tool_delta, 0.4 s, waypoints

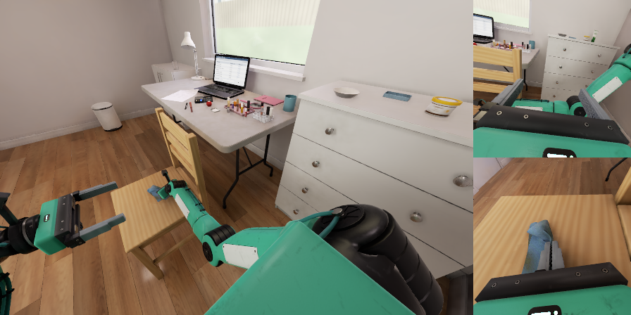R -427 710 603, -69 58 44, 54 0 84, 2. L -299 326 239, 79 8 61, 61 2 -79, 110. Camera 1178, 0 62 79, 100 0 0

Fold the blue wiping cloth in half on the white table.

R505501509500500500498 L500500500500500500500
